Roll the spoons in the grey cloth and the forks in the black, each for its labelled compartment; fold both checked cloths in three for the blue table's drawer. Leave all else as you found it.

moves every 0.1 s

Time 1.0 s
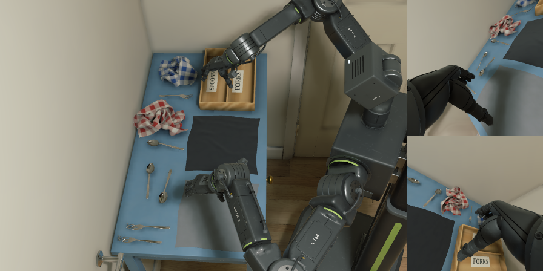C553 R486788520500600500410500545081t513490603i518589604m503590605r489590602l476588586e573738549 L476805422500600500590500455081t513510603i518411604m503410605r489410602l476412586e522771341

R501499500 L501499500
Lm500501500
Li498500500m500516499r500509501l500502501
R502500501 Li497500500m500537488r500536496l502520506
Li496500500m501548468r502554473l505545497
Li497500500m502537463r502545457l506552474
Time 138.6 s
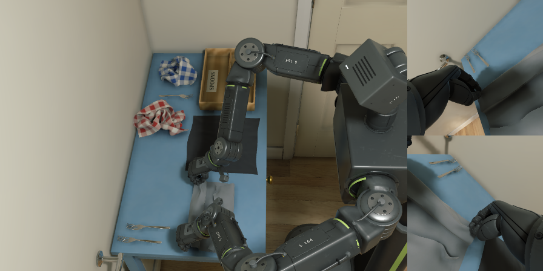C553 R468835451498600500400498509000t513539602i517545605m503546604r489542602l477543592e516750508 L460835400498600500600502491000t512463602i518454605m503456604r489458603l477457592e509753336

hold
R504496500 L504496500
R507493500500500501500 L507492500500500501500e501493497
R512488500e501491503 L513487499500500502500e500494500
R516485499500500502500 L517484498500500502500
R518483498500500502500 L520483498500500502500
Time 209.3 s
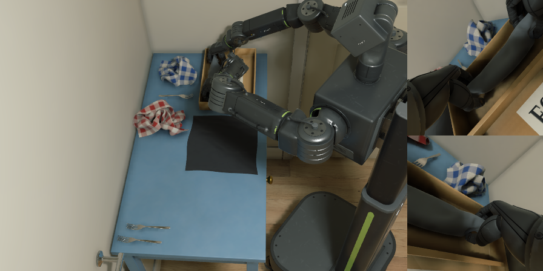C553 R485839594500600500408500539023t512522605i518557605m503557605r489557602l477559591e572762566 L481839551502600500596498471024t512479605i517443605m504442606r489442602l477441592e494759477

Rt500498500 Li500498500
hold
Rt500498500i500501500m500502500r500502500l500501500 Lt500503500i500498500m499496500r500498500l500497500
Rt500497500i500502500m500503500r500502500l500502500 Lm499496500r500498500
Ri500502500m500502500 Li500498500
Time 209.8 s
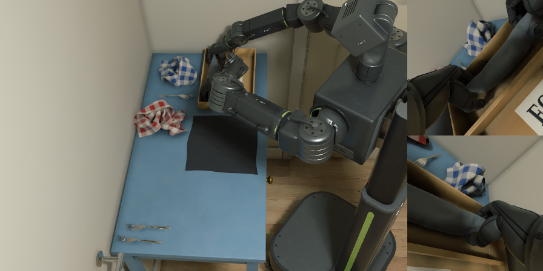C553 R485839594500600500408500539029t512518605i518560605m503560605r489561602l477562591e572762566 L481839551502600500596498471031t512482604i517439605m503437605r489439602l477437592e494759477

hold
Rt500498500i500502500m500501500r500502500l500502500 Lt500503500i500497500m500496500r500497500l500498500
Rt500497500i500503500m500503500r500503500l500503500
Ll500498500
hold
Rt501498500i500502500m500502500r500502500l500502500 Lt500502500i500498500m500497499r500498500l500498500
R501498498 L500498499
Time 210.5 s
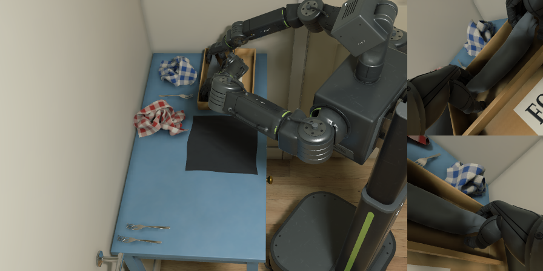C553 R485839594500600500408500539038t512514605i518564605m503564605r489565602l477566592e572762566 L481839551502600500596498471038t512485604i518436605m503434605r489435602l477434592e494759477

R501496498i500502500m500502500l500502500 L500496499t500503500i500497500m500496500r500497500l500497500
R501494498t500498500i500502500m500502500r500502500l500502500 L500494498
R501491498t500498500i500502500m500502500l500502500 L501492498t501503500i500497500m500496500r500497500l500497500
R501490498t500497500i500503500m500503500r500503500l500502500 L501491499m500498500
R501489498m500502500l500502500 L501490499t500503500i500497500r500497500l500497500
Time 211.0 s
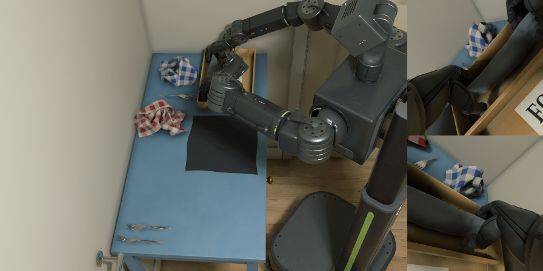C553 R485837594500600500408500539043t513512605i518567605m503567605r489567602l477569592e572761566 L481837551502600500596498471046t513489604i518432605m503429605r489431602l476430592e493758477

R501489498t500497500i500503500m500503500r500503500l500502500 L501490499t500502500m500501500
R501489499l500502500 L501490499t500503500i500497500m500500501r500497500l501497500
R501489498t500497500i500503500m500503500r500503500l500503500 L500489499
R501489498 L500488499t500503500i500498500m500498500r500498500
R501487498t500497500i500503500m500503500r501503500l501502500 L500487498i500498500r500498500l500499500
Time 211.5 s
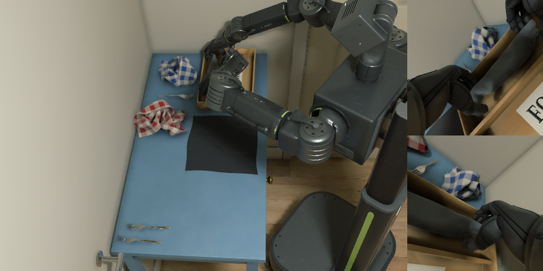C553 R485833593500600500408500539051t513508605i518571605m503571605r489571602l476573592e573758567 L481833551502600500596498471051t513492604i518428605m503428606r489428602l477426592e492755476

R501485498m500502500 L501486498
R501480498l500501500 L501481499
R501475498 L500476499
R501470498 L500470499e497482498
R502467498 L501468498
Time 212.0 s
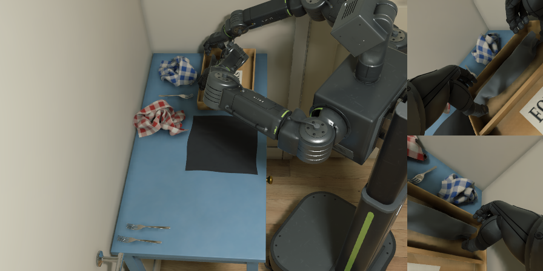C553 R485825593499600500408499539054t513506605i518573605m503573605r490573602l477575592e575752569 L481825551502600500596498471054t513494605i518427605m503427605r489427602l477425592e491750474

R502470498 L501470499
R501476498 L501476499
R501486499 L500485499
hold
R501497499
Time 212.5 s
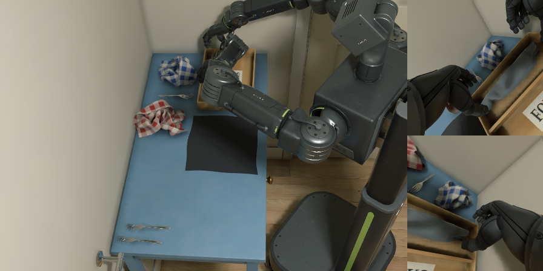C553 R485816593500600500408499539054t513506605i518573605m503573605r490573602l477575592e576747570 L481816551502600500596498471054t513494605i518427605m503427605r489427602l477425592e490745473

hold
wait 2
Lt500501500i500499500
Lt500504501i501495501m500497501r500506499l500501500
Lt500510500i501489500m501492500r501523491l502516501
Lt500514499i502489500m502487500r502538472l505537489
